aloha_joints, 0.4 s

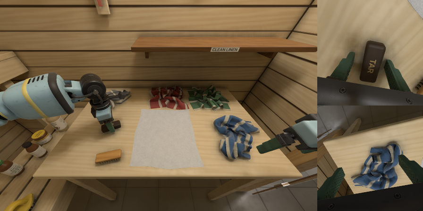R joints 134 85 -81 139 -82 97 -126, 364 -352 936, 18 -1 -98, 0 100 -1, 110. L joints 123 44 -93 99 -91 86 -12, 540 222 824, 1 -1 -100, -93 -38 0, 61. Torso joints 317. Base. Head 0 42. Camera 226 0 1224, 74 0 -67, 0 -100 0
[2.146, 0.761, -1.626, 1.731, -1.582, 1.509, -0.214, 0.55, 2.345, 1.483, -1.414, 2.424, -1.439, 1.689, -2.196, 1.00, 0.317, 0.000, 0.000, 0.000, -0.002, 0.732]

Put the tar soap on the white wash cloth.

[2.143, 0.760, -1.626, 1.732, -1.586, 1.505, -0.213, 0.52, 2.345, 1.483, -1.414, 2.424, -1.439, 1.689, -2.196, 1.00, 0.317, 0.000, 0.000, 0.000, -0.004, 0.732]
